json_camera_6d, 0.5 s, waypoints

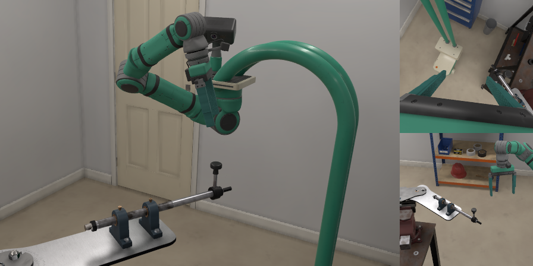R 39 -51 1185, 24 93 26, -15 30 -94, 124. Camera 1694, 5 -95 -31
{"arm": {"position": [0.039, -0.051, 1.185], "rotation": [0.959, -0.192, -0.210, -0.146, 0.304, -0.941], "gripper": 0.124}}

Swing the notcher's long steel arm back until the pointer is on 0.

{"arm": {"position": [0.026, -0.039, 1.151], "rotation": [0.815, -0.280, -0.507, -0.443, 0.262, -0.857], "gripper": 0.124}}
